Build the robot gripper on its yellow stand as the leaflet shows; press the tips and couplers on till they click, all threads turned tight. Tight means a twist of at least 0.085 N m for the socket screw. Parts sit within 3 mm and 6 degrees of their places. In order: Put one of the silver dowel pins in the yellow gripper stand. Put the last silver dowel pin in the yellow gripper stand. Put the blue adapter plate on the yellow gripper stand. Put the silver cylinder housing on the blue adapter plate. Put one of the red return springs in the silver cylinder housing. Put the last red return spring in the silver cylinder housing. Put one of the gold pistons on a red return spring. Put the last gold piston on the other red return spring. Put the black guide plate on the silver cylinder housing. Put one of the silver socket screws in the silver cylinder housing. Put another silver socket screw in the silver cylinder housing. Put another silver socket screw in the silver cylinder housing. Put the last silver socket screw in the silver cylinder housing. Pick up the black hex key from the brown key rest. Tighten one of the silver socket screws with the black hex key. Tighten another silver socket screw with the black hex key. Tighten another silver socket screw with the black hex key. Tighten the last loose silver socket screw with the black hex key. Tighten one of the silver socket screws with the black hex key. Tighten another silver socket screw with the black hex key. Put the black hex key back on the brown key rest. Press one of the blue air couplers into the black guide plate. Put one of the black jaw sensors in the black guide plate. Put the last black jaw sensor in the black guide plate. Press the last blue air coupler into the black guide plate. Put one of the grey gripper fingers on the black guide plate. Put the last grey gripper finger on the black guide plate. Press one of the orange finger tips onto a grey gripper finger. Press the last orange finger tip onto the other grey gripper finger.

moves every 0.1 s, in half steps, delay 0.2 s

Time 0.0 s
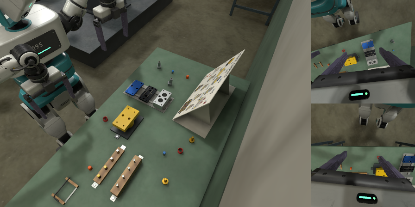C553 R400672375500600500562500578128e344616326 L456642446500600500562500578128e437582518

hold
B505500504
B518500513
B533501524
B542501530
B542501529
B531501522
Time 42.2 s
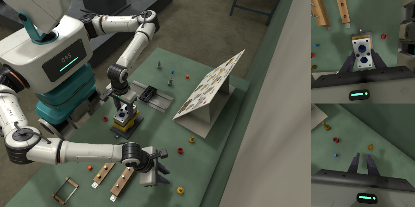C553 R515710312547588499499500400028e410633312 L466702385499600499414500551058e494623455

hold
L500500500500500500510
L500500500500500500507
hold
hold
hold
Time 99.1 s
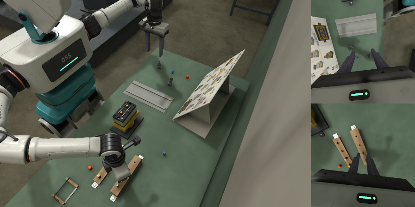C553 R470704313500600500549500413026e397619305 L501671463500600500414500550065e474629529

R500520500
R498526501
R500522500
R500512500
R500504500
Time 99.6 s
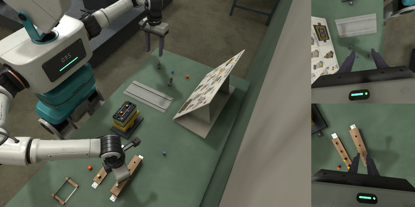C553 R469707313500600500549500413026e397621305 L501671463500600500414500550065e474629529

hold
R500500500500500500474
hold
hold
hold
hold
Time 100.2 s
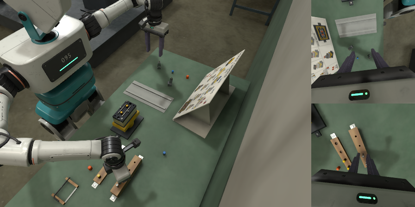C553 R470709313500600500549500413016e397622305 L501671463500600500414500550065e474629529

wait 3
R500480500
R500458500
R501444502
R498438505
R495428522
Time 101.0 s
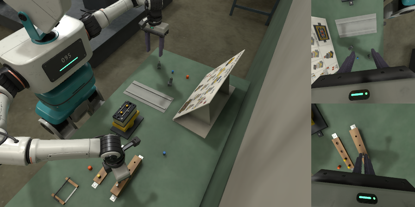C553 R470705313500600500549500413009e397620305 L501671463500600500414500550065e474629529

R490422544
R485432568e494454516
R482450585
R480466595
R478476600
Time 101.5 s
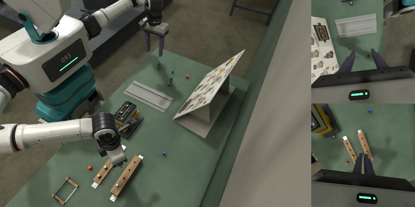C553 R467686322501600500549499413009e394610307 L501671463500600500414500550065e474629529

R478480600
R478480600
R478482600e520470533
R479480602503498501500e522468538
R478482600
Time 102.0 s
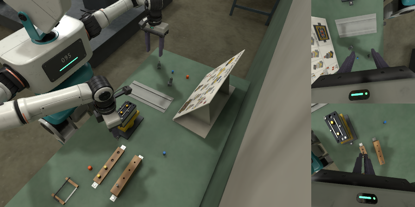C553 R462679349500600499549499413009e397602312 L501671463500600500414500550065e474629529

R480486595
R484498576
R489508552
R494508525
hold
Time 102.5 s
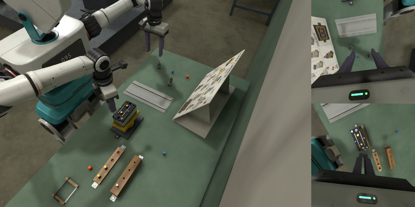C553 R456675375500600500550500413009e403595323 L501671463500600500414500550065e474629529

hold
hold
R500502500
R500504500
R499508498
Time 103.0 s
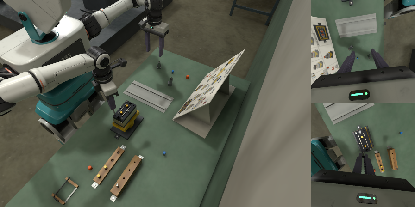C553 R455676378500600500550500413009e404595324 L501671463500600500414500550065e474629529

R499510498
R499512498
R500512500
R500510500
R500510500
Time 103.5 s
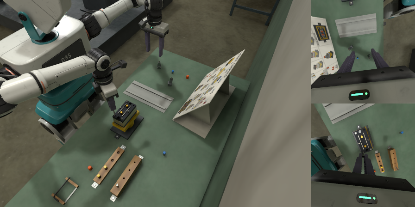C553 R455678378500600500550500413009e405596324 L501671463500600500414500550065e474629529

R500512500
R500512500
R500510500
R500510500
R500510500
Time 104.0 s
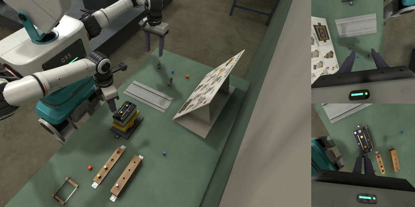C553 R455681378500600500550500413009e406597324 L501671463500600500414500550065e474629529

R500512500
R500512500
R500510500
R500510500
R500512500
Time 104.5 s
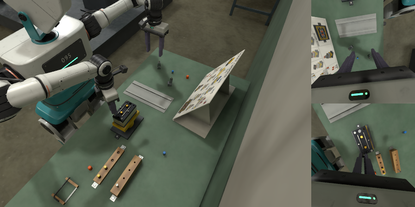C553 R455684378500600500550500413009e406598323 L501671463500600500414500550065e474629529

R500512500
R500510500
R500510500
R500510500
R500510500
